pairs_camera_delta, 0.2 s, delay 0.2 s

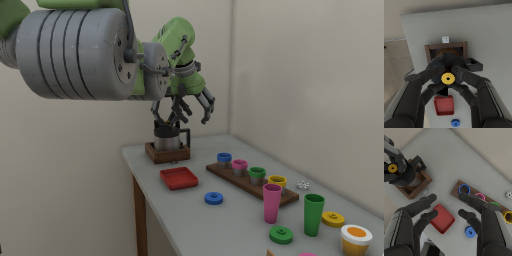R 13 -37 946, 21 77 60, 92 5 -39, 42, tips 18 -29 147, 18 29 147, -18 29 147, -18 -29 147. L -90 -25 1118, 1 96 27, 96 -8 26, 12, tips 18 14 147, 18 -14 146, -18 -14 147, -18 14 146. Base. Camera 1258, 0 -96 -27

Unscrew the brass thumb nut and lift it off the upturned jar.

R: position x=+0 y=+0 z=+0 grip=-1 thumb thumb_x=+0 thumb_y=+0 thumb_z=+1 index index_x=+0 index_y=+1 index_z=+0 middle middle_x=+0 middle_y=+1 middle_z=+0 ring ring_x=+0 ring_y=-1 ring_z=+0 | L: position x=-1 y=+0 z=-1 rotation rx=+0.0 ry=-0.1 rz=+0.0 grip=-9 thumb thumb_x=+0 thumb_y=-6 thumb_z=-1 index index_x=+0 index_y=+5 index_z=+0 middle middle_x=+0 middle_y=+5 middle_z=+0 ring ring_x=+0 ring_y=-5 ring_z=+0 | base forward=+0 left=+0 turn_left=+0.0
